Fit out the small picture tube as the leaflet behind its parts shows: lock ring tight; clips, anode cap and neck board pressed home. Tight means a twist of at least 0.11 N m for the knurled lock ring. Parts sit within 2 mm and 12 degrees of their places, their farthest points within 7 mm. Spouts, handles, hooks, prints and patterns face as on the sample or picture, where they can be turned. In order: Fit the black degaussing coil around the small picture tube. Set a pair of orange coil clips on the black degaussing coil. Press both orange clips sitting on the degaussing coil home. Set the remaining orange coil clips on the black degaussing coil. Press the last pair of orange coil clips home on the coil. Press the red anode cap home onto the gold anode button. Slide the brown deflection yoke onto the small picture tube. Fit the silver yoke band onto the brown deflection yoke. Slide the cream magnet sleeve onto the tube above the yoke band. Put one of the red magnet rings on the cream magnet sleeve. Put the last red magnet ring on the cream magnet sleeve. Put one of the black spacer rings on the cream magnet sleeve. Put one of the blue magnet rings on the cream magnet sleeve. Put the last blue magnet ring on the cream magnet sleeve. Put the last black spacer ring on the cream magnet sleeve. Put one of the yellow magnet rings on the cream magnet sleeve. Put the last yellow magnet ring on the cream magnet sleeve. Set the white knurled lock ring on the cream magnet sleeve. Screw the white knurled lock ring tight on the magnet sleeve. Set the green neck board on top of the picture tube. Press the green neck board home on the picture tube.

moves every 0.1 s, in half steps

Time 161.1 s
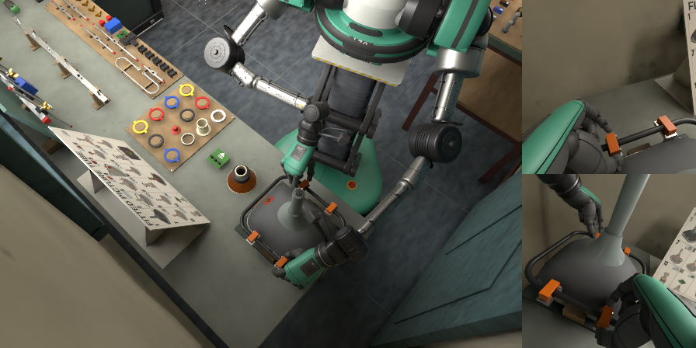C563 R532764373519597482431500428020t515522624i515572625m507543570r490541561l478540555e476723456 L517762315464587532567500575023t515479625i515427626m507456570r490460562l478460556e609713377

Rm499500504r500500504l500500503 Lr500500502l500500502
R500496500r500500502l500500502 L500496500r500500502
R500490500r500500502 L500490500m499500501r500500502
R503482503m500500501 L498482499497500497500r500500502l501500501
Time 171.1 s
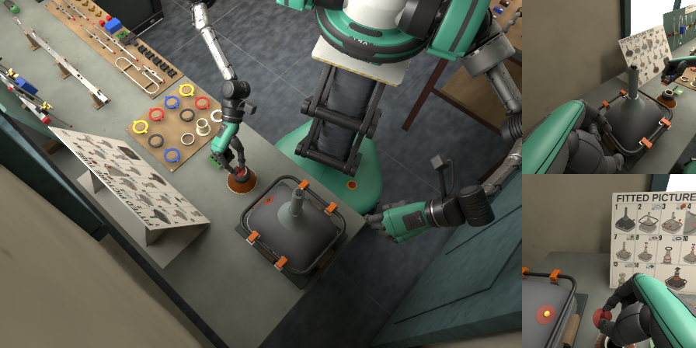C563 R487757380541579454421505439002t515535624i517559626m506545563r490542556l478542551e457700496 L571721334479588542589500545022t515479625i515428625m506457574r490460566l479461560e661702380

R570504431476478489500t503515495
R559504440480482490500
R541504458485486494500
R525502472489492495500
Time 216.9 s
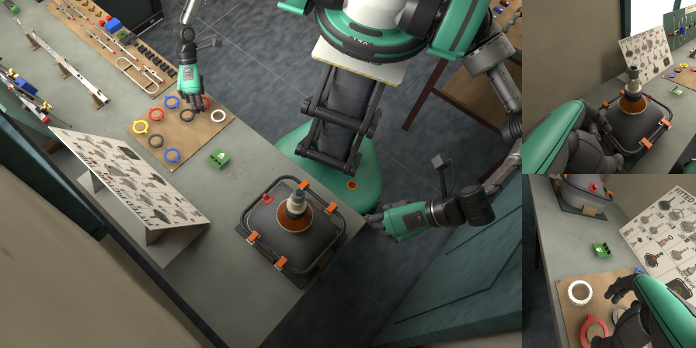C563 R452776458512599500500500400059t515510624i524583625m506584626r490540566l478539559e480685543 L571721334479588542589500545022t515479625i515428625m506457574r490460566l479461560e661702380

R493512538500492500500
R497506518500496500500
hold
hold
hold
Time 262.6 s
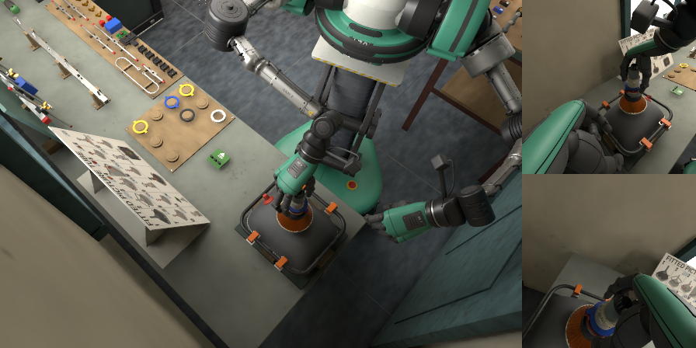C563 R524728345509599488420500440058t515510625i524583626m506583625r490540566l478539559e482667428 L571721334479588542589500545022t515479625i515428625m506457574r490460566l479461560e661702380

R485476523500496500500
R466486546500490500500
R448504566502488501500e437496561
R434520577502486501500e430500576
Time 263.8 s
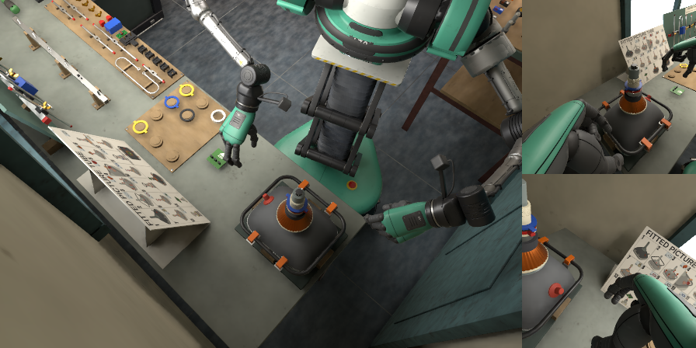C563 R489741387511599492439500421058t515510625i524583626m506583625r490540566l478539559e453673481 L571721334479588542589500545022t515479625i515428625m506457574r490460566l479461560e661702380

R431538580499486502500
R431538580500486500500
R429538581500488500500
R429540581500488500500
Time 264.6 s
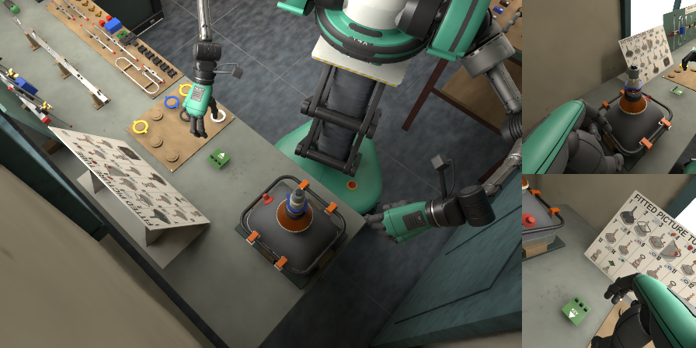C563 R462756419511599494454500411058t515510625i524583626m506583625r490540566l478539559e465683527 L571721334479588542589500545022t515479625i515428625m506457574r490460566l479461560e661702380

R429538581502486501500
R429540579501486502500
R429540581501486502500e525490530
R427540581499488502500e521500523
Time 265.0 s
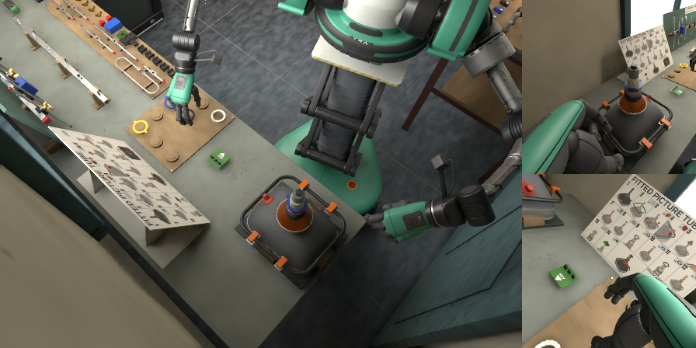C563 R446765438512599496465500407058t515510625i524583626m506583625r490540566l478539559e472682536 L571721334479588542589500545022t515479625i515428625m506457574r490460566l479461560e661702380

R427538581499486502500e518512518
R429540581501486502500e515522515
R435536575501486502500e512530508 Le500502500
R444532565502488501500e508530502
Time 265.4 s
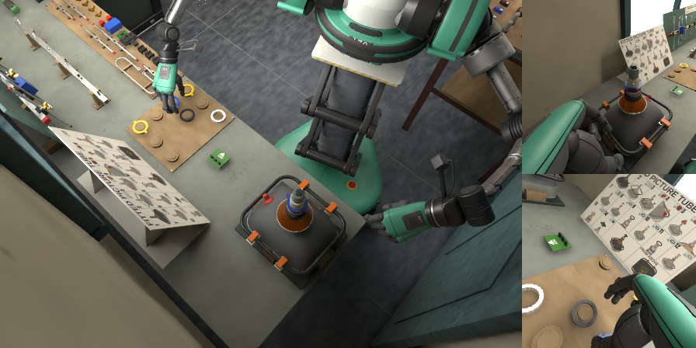C563 R432773455511599497473500404058t515510625i524583626m506583625r490540566l478539559e475686539 L571721334479588542589500545022t515479625i515428625m506457574r490460566l479461560e661702380

R454524551500492500500
R467516536500494500500
R479508521
hold
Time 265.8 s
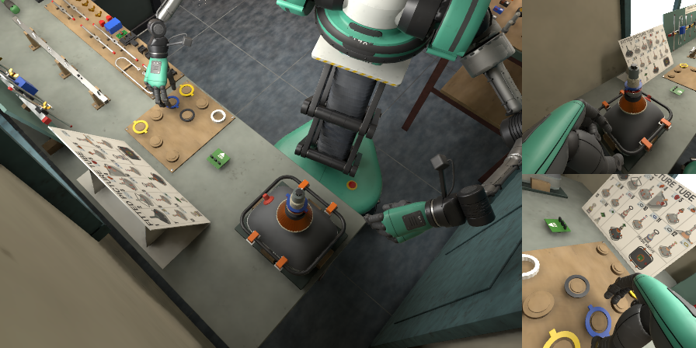C563 R425777463512599497478500403058t515510625i524583626m506583625r490540566l478539559e476690538 L571721334479588542589500545022t515479625i515428625m506457574r490460566l479461560e661702380

hold
hold
hold
R501516498501502502500
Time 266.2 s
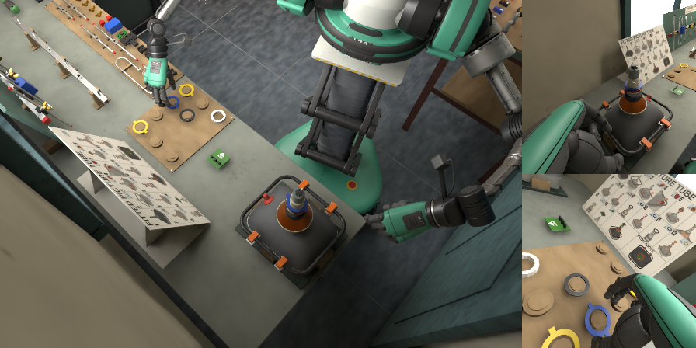C563 R424777463512599497478500403058t515510625i524583626m506583625r490540566l478539559e476690538 L571721334479588542589500545022t515479625i515428625m506457574r490460566l479461560e661702380

R501530498
R501536498
R500530500
R500518500
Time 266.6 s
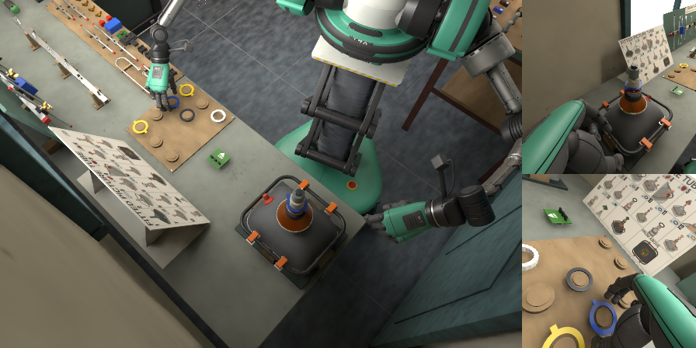C563 R424783463511599498477500403058t515510625i524583626m506583625r490540566l478539559e474692536 L571721334479588542589500545022t515479625i515428625m506457574r490460566l479461560e661702380

R500506500
hold
hold
Rt500505500i500495500m500495500
hold
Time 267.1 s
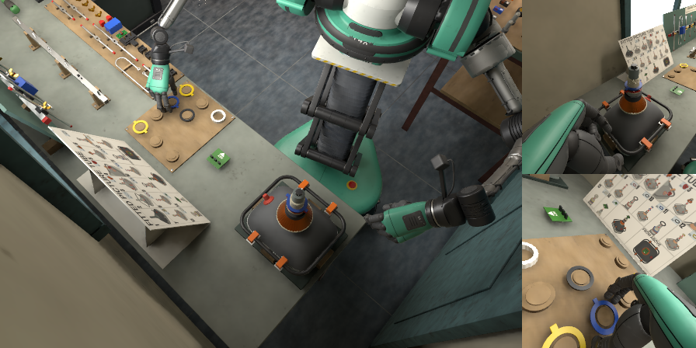C563 R424784463511599498477500403057t515511625i524582626m506582625r490540566l478539559e474692536 L571721334479588542589500545022t515479625i515428625m506457574r490460566l479461560e661702380

Rm500495500
Rt500504500i500495500m500495500
Rt500504500
Rt500501500i500499500m500499500
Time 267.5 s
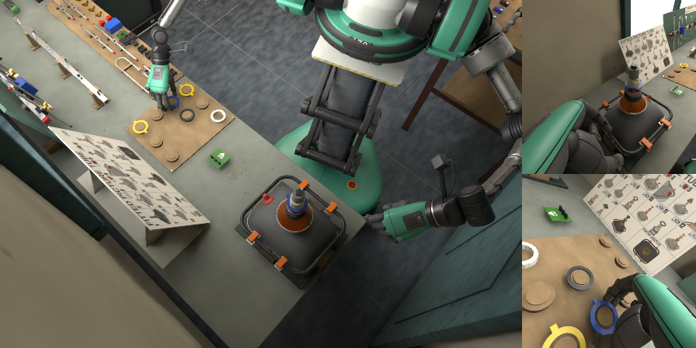C563 R424784463511599498477500403048t515514625i524577626m506577626r490540566l479539559e474692536 L571721334479588542589500545022t515479625i515428625m506457574r490460566l479461560e661702380

Rr500500499l501500499
Rr500500498
R502492501
R502478499t500503499i499498499m500498499l500500499
R515464485
R532454468
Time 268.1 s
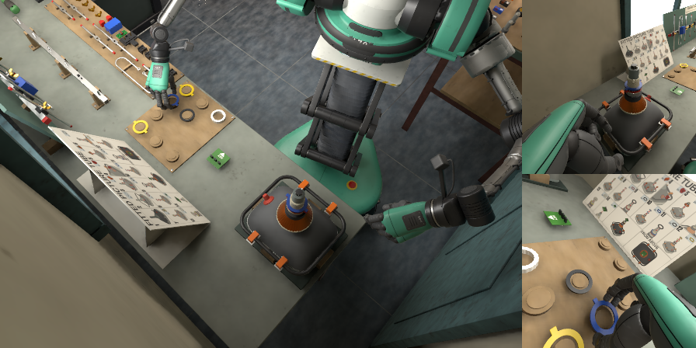C563 R425780462511599498477500403047t515514624i524577625m506576625r490540564l479539558e475690537 L571721334479588542589500545022t515479625i515428625m506457574r490460566l479461560e661702380

R549446452i500499500m500499500
R560438442
R566436436499500498500
R568436432e498482499
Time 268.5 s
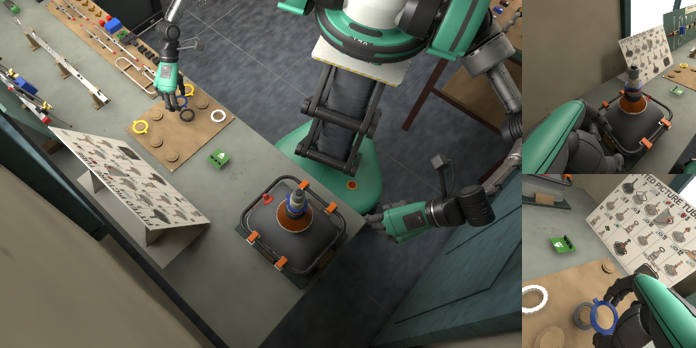C563 R435770452510599498477500403048t515514624i524577625m506577625r490540564l479539558e475683539 L571721334479588542589500545022t515479625i515428625m506457574r490460566l479461560e661702380

R569440428
R567442428
R567444426
R566446423
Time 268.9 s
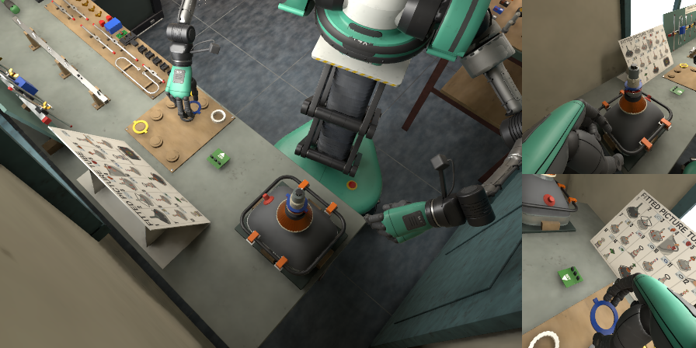C563 R450756436511599498477500403047t515514624i524577625m506577625r490540564l479539558e472680536 L571721334479588542589500545022t515479625i515428625m506457574r490460566l479461560e661703380

R566448423501498498500
R566448423
R564448423
R564448423498500499500
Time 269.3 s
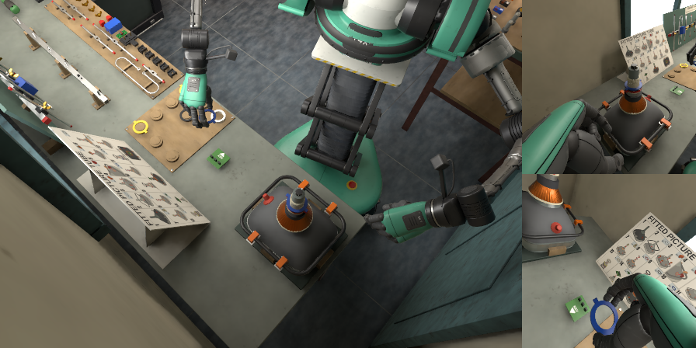C563 R462747422511599498477501403047t515514624i524577625m506577625r490540564l479539558e465680527 L571721334479588542589500545022t515479625i515428625m506457574r490460566l479461560e661703380

R565448421
R565448421
R565450421
R566452423e466486403
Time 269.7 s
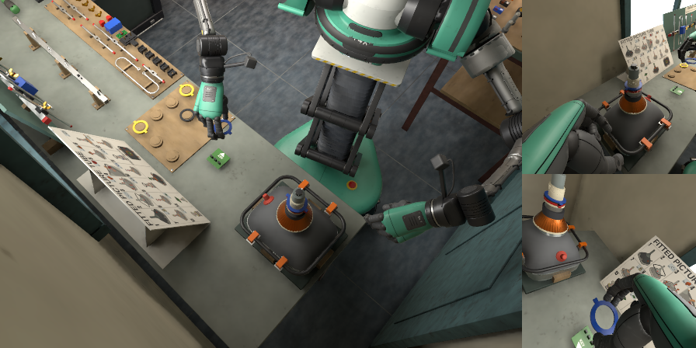C563 R476735403511599497477500403047t515514624i524577625m506577625r490540564l479539558e457680511 L571721334479588542589500545022t515479625i515428625m506457574r490460566l479461560e661703380

R564450423e476478397
R565448421e483474393
R565452421e489474393
R565452421
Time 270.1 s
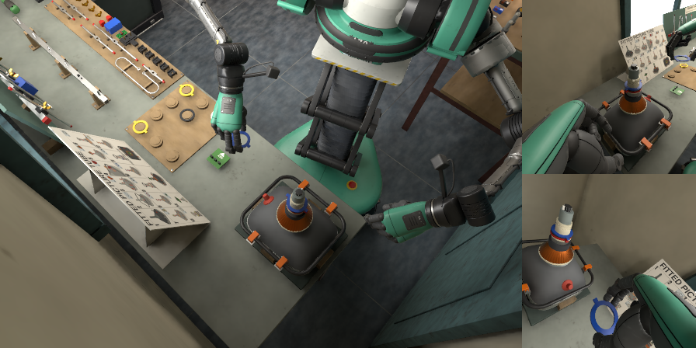C563 R490725386511599497477500403047t515514624i524577625m506577625r490540564l479539558e453674489 L571721334479588542589500545022t515479625i515428625m506457574r490460566l479461560e661702380

R564454423
R565450421
R565454421
R567454419
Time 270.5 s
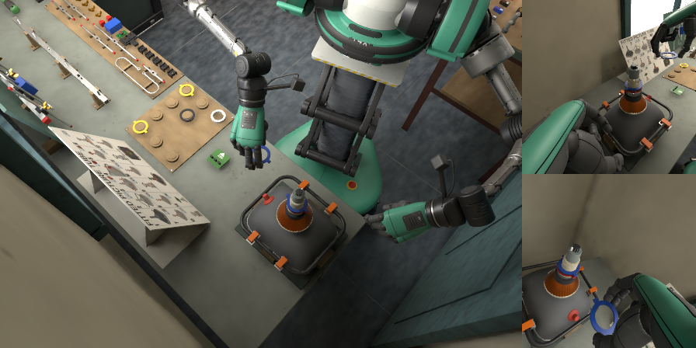C563 R501717372511599497477500403047t515514624i524577625m506577625r490540564l479539558e456669467 L571721334479588542589500545022t515479625i515428625m506457574r490460566l479461560e661703380

R567456419e543470402
R567460419e550472406
R562468424498498499500e551476419
R556490435
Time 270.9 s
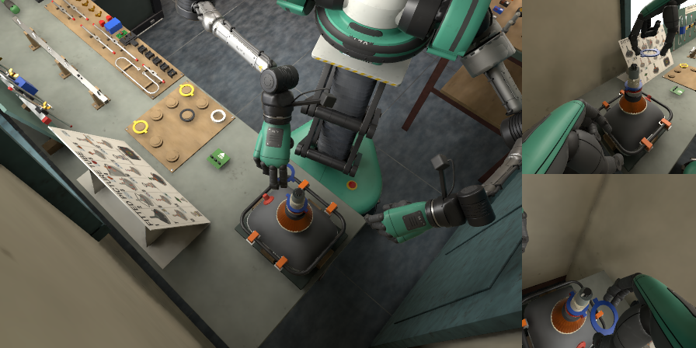C563 R516708353511599498478500403047t515514624i524577625m506577625r490540564l479539558e465664448 L571721334479588542589500545022t515479625i515428625m506457574r490460566l479461560e661702380

R544502448
R531508465
R516508480
hold
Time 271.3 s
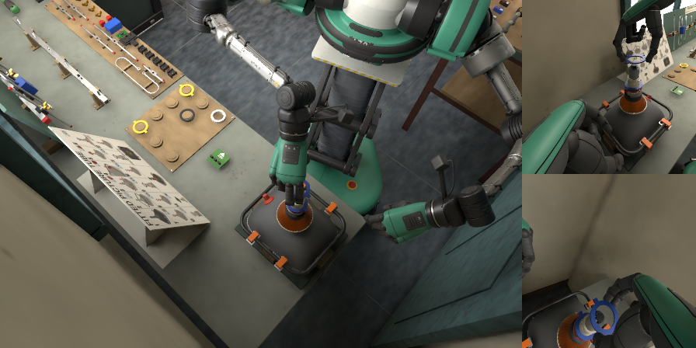C563 R523709345511599497478500402047t515514624i524577625m506577625r490540564l479539558e472664439 L571721334479588542589500545022t515479625i515428625m506457574r490460566l479461560e661702380

hold
hold
hold
R502512501501502502500
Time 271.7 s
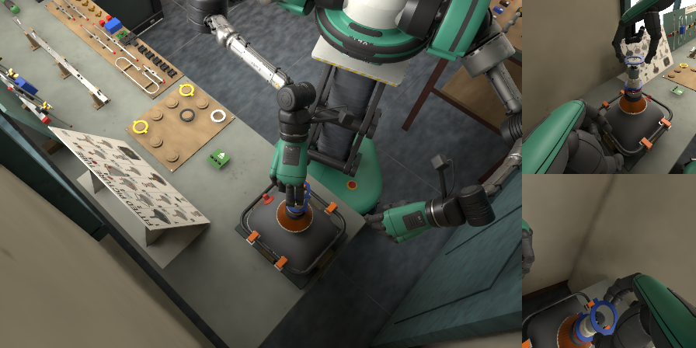C563 R523709345511599497478500402047t515514624i524577625m506577625r490540564l479539558e472664439 L571721334479588542589500545022t515479625i515428625m506457574r490460566l479461560e661702380

R504528501502504507500
R504544501502502507500
R504548501501500504500
R501544502e501510496
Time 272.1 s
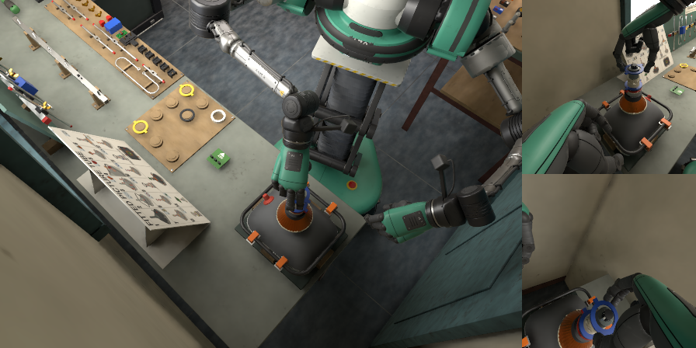C563 R524717345507600498477500403047t515514624i524577625m506577625r490540564l479539558e473666437 L571721334479588542589500545022t515479625i515428625m506457574r490460566l479461560e661702380

R499532502
R498516501
R498508501
hold
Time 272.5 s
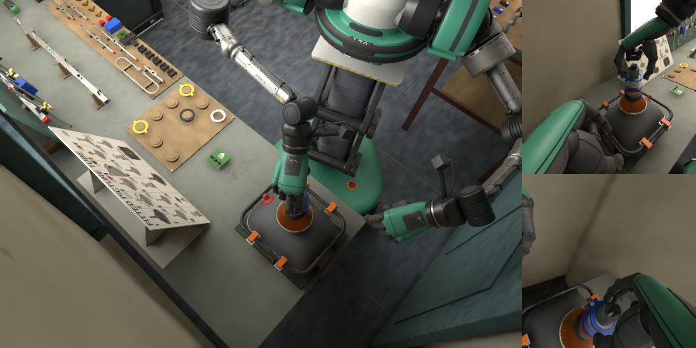C563 R524721345507600498477500403047t515514624i524577625m506577625r490540564l479539558e472667437 L571721334479588542589500545022t515479625i515428625m506457574r490460566l479461560e661702380

R501500498
R502500499
R504500499
R501500502
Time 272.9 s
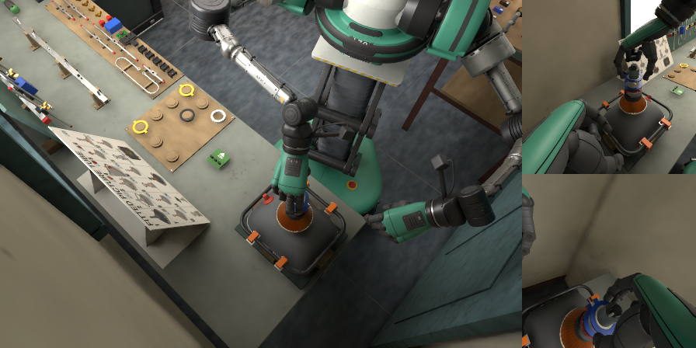C563 R524722345507600498477500403047t515514624i524577625m506577625r490540564l479539558e473667437 L571721334479588542589500545022t515479625i515428625m506457574r490460566l479461560e661702380

hold
R499500502
R499504502
R500514500
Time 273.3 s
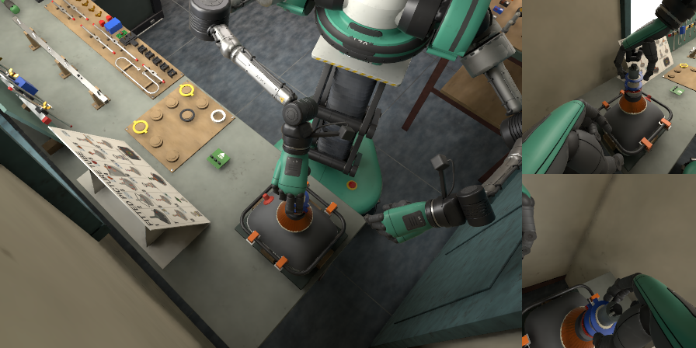C563 R524722345507600498477500403047t515514624i524577625m506577625r490540564l479539558e472668437 L571721334479588542589500545022t515479625i515428625m506457574r490460566l479461560e661702380

R498524499
R500530500
R500528500
R501518502
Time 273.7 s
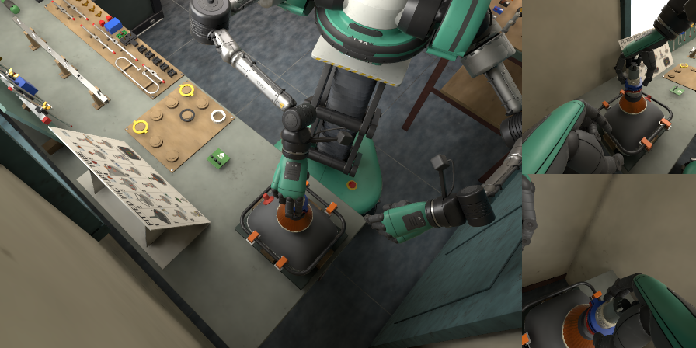C563 R524727345507600498477500403047t515514624i524577625m506577625r490540564l479539558e472670437 L571721334479588542589500545022t515479625i515428625m506457574r490460566l479461560e661702380

hold
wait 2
Rt500501500i500499500m500499500
Rt500499500i500499500m500499500
Ri500501500m500501500
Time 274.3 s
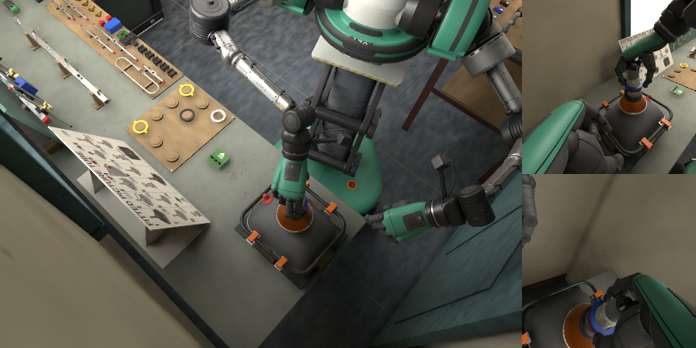C563 R524728345507600498477500403048t515514624i524577625m506577625r490540564l479539558e472671437 L571721334479588542589500545022t515479625i515428625m506457574r490460566l479461560e661702380

Rt500498500i500502500m500502500
Rt500498500i500503500m500503500
Rt500497500i500503500m500503500
Ri500504500m500505500r500500501l500500501
hold
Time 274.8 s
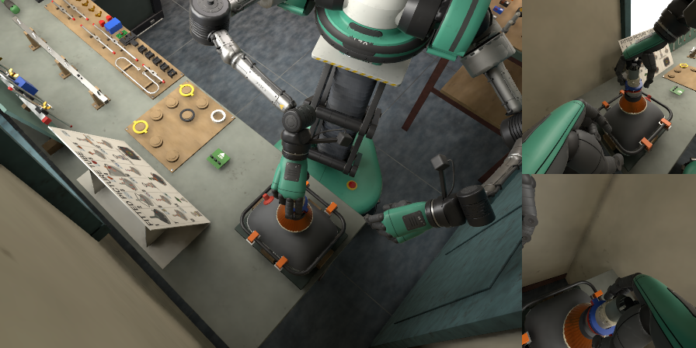C563 R524728345507600498477500403055t515511624i524581625m506581625r490540564l479539558e472671437 L571721334479588542589500545022t515479625i515428625m506457574r490460566l479461560e661702380

hold
Ri500501500r500500501l500500501
R498492499
R494478500500502500500
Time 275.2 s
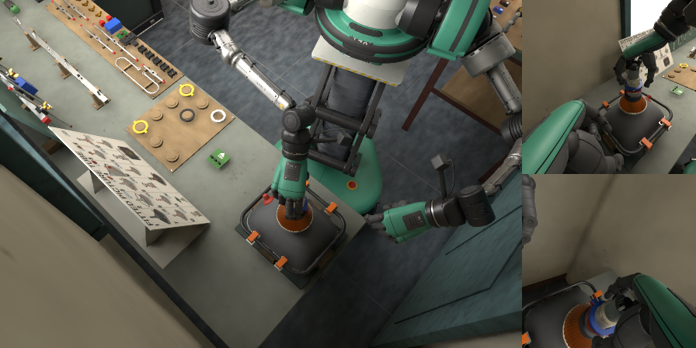C563 R524727345507600498477500403058t515510624i524583625m506584625r490540566l478539559e472671437 L571721334479588542589500545022t515479625i515428625m506457574r490460566l479461560e661702380

R478472510500506500500
R455480525500510500500e474486534
R437498544501514498500e460494551
R428516562501514498500e451502567
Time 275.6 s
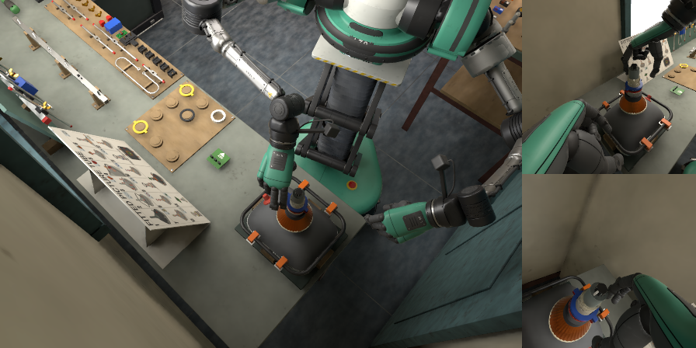C563 R514725351508600497469500405058t515510624i524583625m506584625r490540566l478539559e468668443 L571721334479588542589500545022t515479625i515428625m506457574r490460566l479461560e661702380

R428534575501516498500
R432538578501516498500
R435542579500516500500
R435544579500514500500
